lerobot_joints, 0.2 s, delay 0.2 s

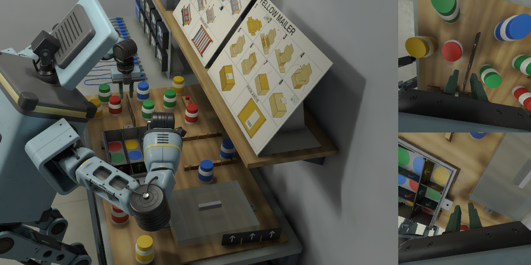R joints 139 82 -96 137 -77 97 -144, 335 -341 130, 0 0 -100, 34 -94 0, 18. L joints 123 33 -83 106 96 -97 -37, 474 121 127, 0 0 -100, 93 -36 0, 28. Torso joints 386. Base. Camera -316 -1271 1208, 51 59 -62, 79 -60 8
{"right_j1.pos": 139.4, "right_j2.pos": 81.7, "right_j3.pos": -96.4, "right_j4.pos": 137.0, "right_j5.pos": -77.2, "right_j6.pos": 97.5, "right_j7.pos": -143.7, "right_grip.pos": 16, "left_j1.pos": 122.6, "left_j2.pos": 32.6, "left_j3.pos": -83.4, "left_j4.pos": 106.4, "left_j5.pos": 95.8, "left_j6.pos": -97.4, "left_j7.pos": -36.6, "left_grip.pos": 26, "t1.pos": 386.1, "forward.pos": 0.0, "left.pos": 0.0, "turn_left.pos": 0.0}

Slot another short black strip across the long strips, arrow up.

{"right_j1.pos": 139.4, "right_j2.pos": 81.7, "right_j3.pos": -96.4, "right_j4.pos": 137.0, "right_j5.pos": -77.2, "right_j6.pos": 97.5, "right_j7.pos": -143.6, "right_grip.pos": 16, "left_j1.pos": 120.8, "left_j2.pos": 31.5, "left_j3.pos": -86.4, "left_j4.pos": 104.0, "left_j5.pos": 93.1, "left_j6.pos": -94.1, "left_j7.pos": -38.3, "left_grip.pos": 26, "t1.pos": 386.2, "forward.pos": 0.0, "left.pos": 0.0, "turn_left.pos": 0.0}
